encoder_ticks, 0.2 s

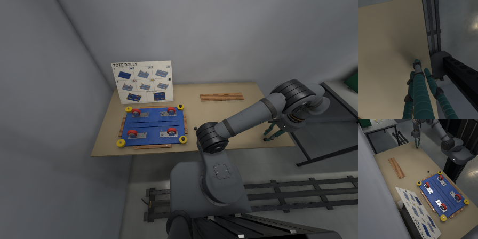R joints -7 85 49 75 -19 66 -35, 310 -421 52, -1 1 -100, -87 -50 1, 34. Torso joints 729. Base. Camera 11 163 731, 56 -4 -83, -6 -100 0
1967,3013,2603,2905,1837,2799,1648,34,729,0,0,2048

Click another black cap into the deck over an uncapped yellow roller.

1960,3020,2601,2908,1841,2790,1650,34,729,0,0,2048
